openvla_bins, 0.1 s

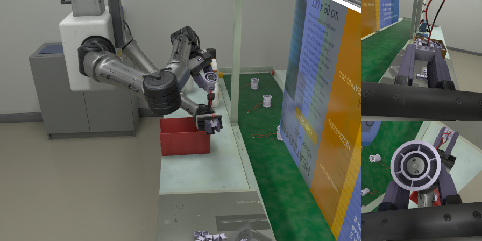R 95 -147 1359, 49 82 29, -70 57 -44, 41. L 123 25 1382, 16 26 -95, -98 12 -13, 21. Base. Camera 1712, -4 -88 -47

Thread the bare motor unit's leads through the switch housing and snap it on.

128 128 128 128 128 128 85 127 128 129 128 128 128 0 128 128 128
